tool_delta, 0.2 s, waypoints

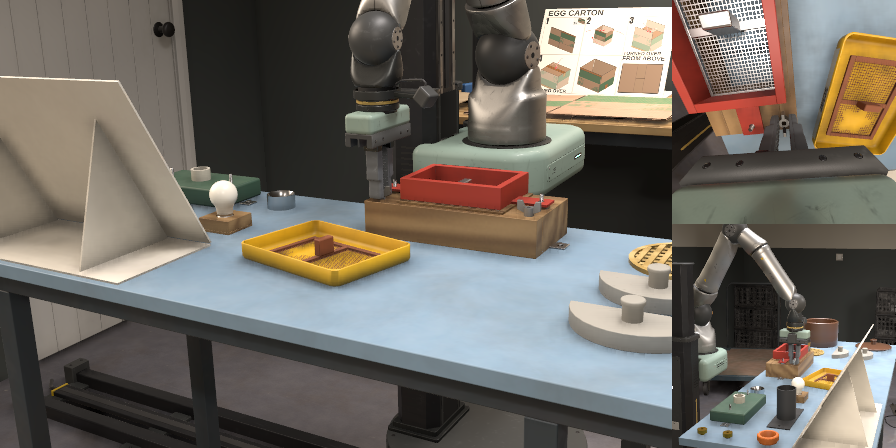R 54 314 1279, 1 100 0, -56 0 -83, 13. Base. Camera 385, -1 28 96, 100 4 0

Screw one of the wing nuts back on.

R500498485500500500488
